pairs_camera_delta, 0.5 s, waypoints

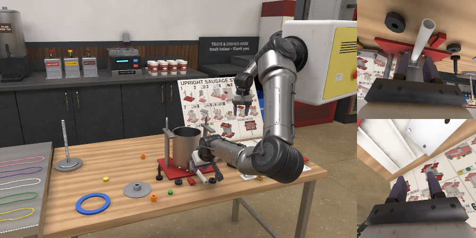R 334 -33 1463, -2 94 33, -100 -3 3, 48. L 88 199 1146, -20 59 78, -93 13 -34, 34. Base. Camera 631, 1 -95 -33

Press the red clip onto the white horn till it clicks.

R: position x=+0 y=+0 z=+0 | L: position x=-12 y=+1 z=-68 rotation rx=-1.7 ry=-6.5 rz=-32.9 grip=+25 | base forward=+0 left=+0 turn_left=+0.0
